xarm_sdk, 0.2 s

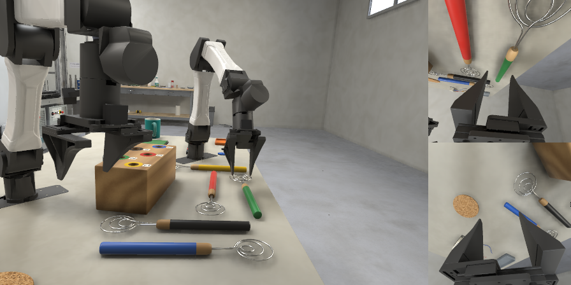R 375 -293 146, 1 -5 -100, -5 100 -5, 75. L 397 130 62, 39 -39 -84, 70 71 0, 46. Camera 835 -511 298, -63 75 -20, 76 65 5
right.set_servo_cartesian([375.0, -292.9, 146.3, -177.1, 0.2, -177.0])
right.set_gripper_position(850)
left.set_servo_cartesian([397.4, 130.0, 61.6, -179.8, 33.3, 135.4])
left.set_gripper_position(521)

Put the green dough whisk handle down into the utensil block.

right.set_servo_cartesian([374.2, -300.5, 146.2, -177.1, 0.3, -176.1])
left.set_servo_cartesian([401.0, 127.6, 63.3, -180.4, 34.6, 134.3])
left.set_gripper_position(523)
